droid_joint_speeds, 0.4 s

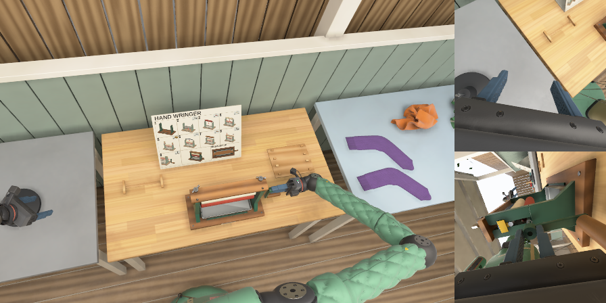R joints 34 80 -67 104 -4 67 -32, 556 -398 123, 0 100 0, 0 0 -100, 23. L joints 93 97 -96 119 -75 57 -31, 602 541 275, 38 -42 -83, -74 -67 0, 78. Torso joints 686. Base. Camera 139 44 1462, 43 -18 -89, -21 -97 10

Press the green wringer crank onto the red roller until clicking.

[0.01, -0.02, 0.00, 0.04, -0.02, -0.04, 0.06, 0.92, 0.00, 0.00, 0.00, 0.00, 0.00, 0.00, 0.00, 0.29, 0.000, 0.000, 0.000, 0.000]
